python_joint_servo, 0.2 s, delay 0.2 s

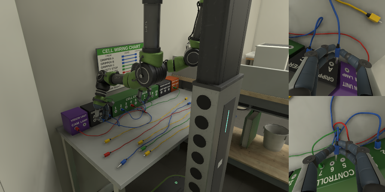R joints -34 3 78 -25 -106 -40, 400 -54 876, 8 7 -99, 27 96 9, 8, tips 0 -13 144, 12 12 146, -12 11 146. L joints 0 -6 88 -33 -92 -69, 404 273 876, 7 -8 -99, -32 94 -10, 8, tips 0 14 144, 12 -11 146, -12 -11 146. Torso joints 826. Base. Camera -431 777 1397, 65 -66 -38, -72 -70 -2
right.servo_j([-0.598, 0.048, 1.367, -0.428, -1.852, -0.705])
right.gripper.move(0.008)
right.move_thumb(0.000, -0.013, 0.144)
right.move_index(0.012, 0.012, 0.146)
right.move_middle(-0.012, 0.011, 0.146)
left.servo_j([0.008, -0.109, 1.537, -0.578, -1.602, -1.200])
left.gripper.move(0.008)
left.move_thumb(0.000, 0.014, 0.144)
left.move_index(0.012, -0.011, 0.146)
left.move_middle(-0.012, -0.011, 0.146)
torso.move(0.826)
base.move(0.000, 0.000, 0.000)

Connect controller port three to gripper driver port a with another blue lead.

right.servo_j([-0.756, 0.195, 1.170, -0.456, -1.759, -0.774])
right.gripper.move(0.000)
right.move_thumb(0.000, -0.007, 0.142)
right.move_index(0.012, 0.008, 0.145)
right.move_middle(-0.012, 0.006, 0.144)
left.servo_j([0.036, -0.112, 1.514, -0.605, -1.443, -1.370])
left.gripper.move(0.000)
left.move_thumb(0.000, 0.005, 0.141)
left.move_index(0.012, -0.004, 0.144)
left.move_middle(-0.012, -0.003, 0.144)
